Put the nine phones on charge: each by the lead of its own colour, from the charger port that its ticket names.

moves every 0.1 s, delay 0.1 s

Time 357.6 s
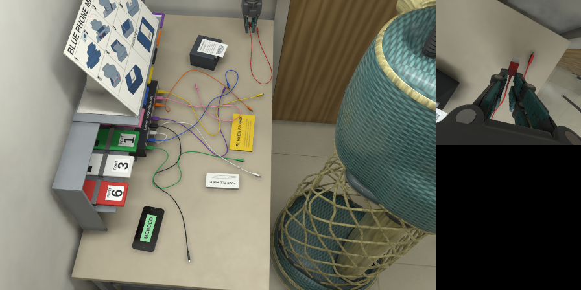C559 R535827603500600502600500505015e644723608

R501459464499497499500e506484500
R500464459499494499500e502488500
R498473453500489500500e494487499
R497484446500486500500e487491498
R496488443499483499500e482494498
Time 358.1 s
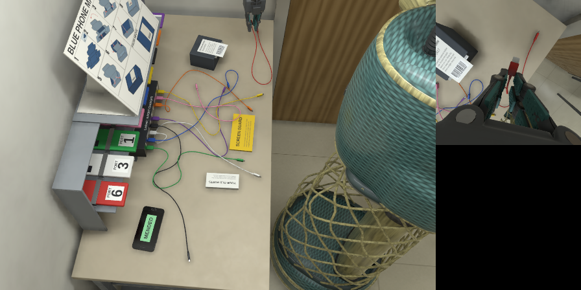C559 R535809581500600502598500518015e646714608

R494490441499481499500e478495498
R492495441499481500500e471497496
R488498443499481500500e465498494
R481500446500481500500e458499492
R476503448500481500500e452500489
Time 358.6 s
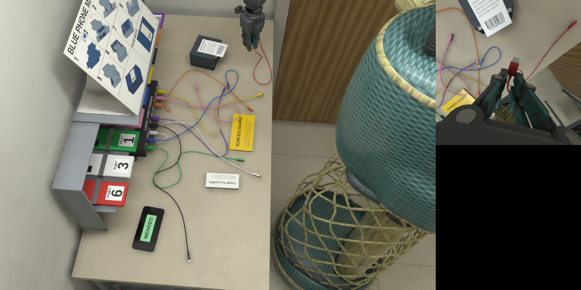C559 R530805550500600501586499551015e632711606

R472504449499481500500e449500486
R471506450499482500500e448504483
R470507452500482500500e447506480
R468510454500481501500e449507478
R465513459500481501500e452509477
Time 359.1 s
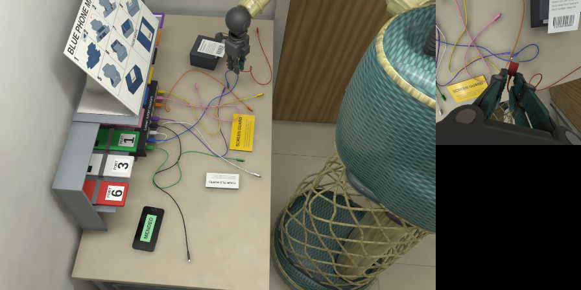C559 R515809523501600501563499578015e604712598

R463518464500482501500e455513476
R459523470500483501500e455516473
R456527475500484502500e459519473
R454529477500484502500
R454531478500484502500e463523470
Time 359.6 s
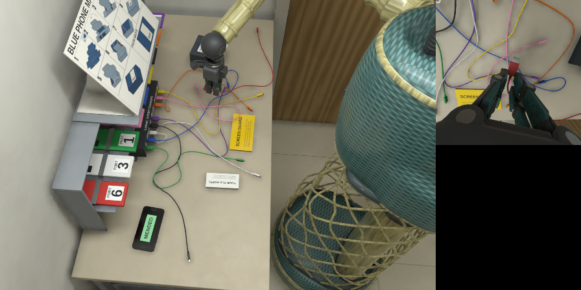C559 R493821505499600501534499594015e578720583

R454530480500485502500e466525469
R455528483500486502500e471525470
R456525488500489503500
R459526491500493502500
R462520497e481518475
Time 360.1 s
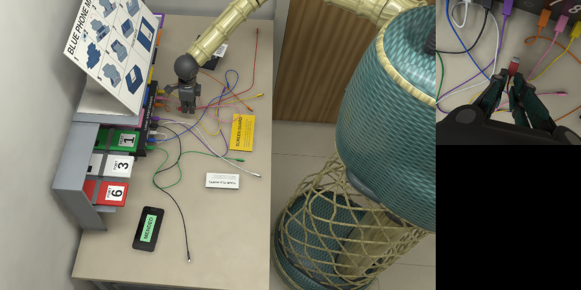C559 R468836495497600500509500600015e559732565

R466514501e485515479
R474508502e488510483
R482503503e494505490
R490501502
R496501502
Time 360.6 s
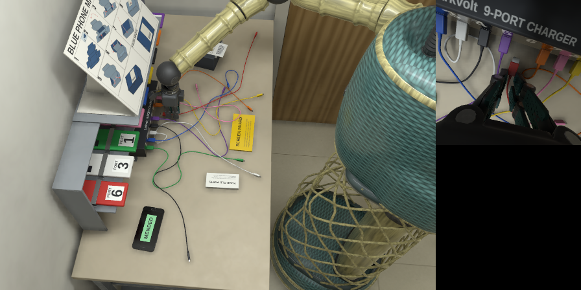C559 R454842495497600500508500600015e551739554

hold
hold
hold
hold
hold
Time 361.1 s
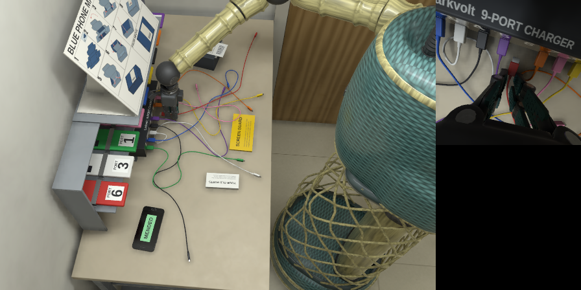C559 R453842495496600500508500600015e551739553

hold
hold
hold
hold
R498499502
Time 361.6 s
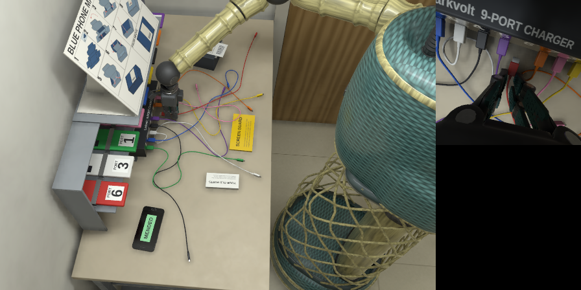C559 R453842495496600500508500600015e551739553

R495497504
R492496504
R490497504
R492498502
R495499501
